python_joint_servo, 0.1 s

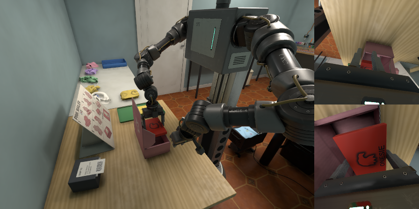R joints 61 -1 -93 77 -70 -24 71, 433 56 105, -1 18 -98, -100 -1 0, 104. L joints 58 58 -92 114 -49 -10 45, 381 262 143, 0 -42 -91, 100 0 0, 30. Torso joints 904. Base. Camera 645 684 667, -29 -80 -53, -94 35 0
right.servo_j([1.067, -0.016, -1.620, 1.339, -1.220, -0.425, 1.237])
right.gripper.move(0.104)
left.servo_j([1.011, 1.012, -1.608, 1.982, -0.855, -0.174, 0.780])
left.gripper.move(0.030)
torso.move(0.904)
base.move(0.000, 0.000, 0.000)

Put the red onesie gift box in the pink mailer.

right.servo_j([1.069, -0.035, -1.624, 1.271, -1.197, -0.405, 1.192])
right.gripper.move(0.102)
